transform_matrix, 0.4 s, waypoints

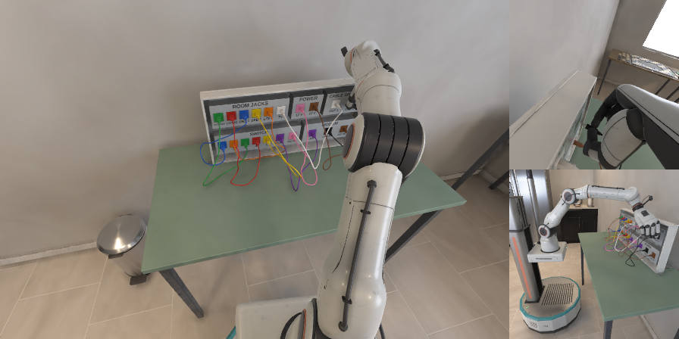R 790 -356 223, 35 4 -94, 12 -99 0, 0, tips 27 52 155, 26 76 157, 10 64 89, -14 62 79, -31 59 72. Base. Camera 24 147 660, 71 -7 -70, -10 -100 0
matrix: 0.930 0.123 0.347 0.790 0.114 -0.992 0.044 -0.356 0.349 -0.002 -0.937 0.223; gripper: 0.000; thumb: 0.027 0.052 0.155; index: 0.026 0.076 0.157; middle: 0.010 0.064 0.089; ring: -0.014 0.062 0.079; little: -0.031 0.059 0.072
base: 0.000 0.000 0.000

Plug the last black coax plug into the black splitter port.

matrix: 0.930 0.123 0.347 0.791 0.114 -0.992 0.044 -0.355 0.350 -0.002 -0.937 0.225; thumb: 0.028 0.066 0.147; index: 0.029 0.064 0.150; little: -0.031 0.060 0.072
